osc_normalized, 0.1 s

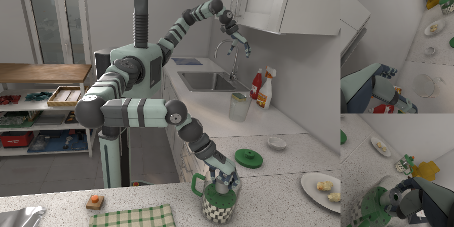R 517 -421 126, 12 0 -99, 99 -6 12, 34, tips 14 14 105, 20 62 105, 6 60 105, -8 36 47. L 486 289 377, 0 0 -100, -100 0 0, 81, tips 13 10 103, 18 -89 104, 3 -89 105, -11 -90 102. Base. Camera 489 -951 604, -25 86 -45, 95 31 6

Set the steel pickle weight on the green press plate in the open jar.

[0.000, 0.001, -0.048, 0.000, 0.000, 0.000, 0.52, 0.000, 0.000, 0.000, 0.000, 0.000, 0.000, 0.000, 0.000, 0.000, 0.000, 0.000, 0.000, 0.000, 0.000, 0.000, 0.000, 0.000, 0.000, -1.00, 0.000, 0.000, 0.000, 0.000, 0.000, 0.000, 0.000, 0.000, 0.000, 0.000, 0.000, 0.000, 0.000, 0.000, 0.000]
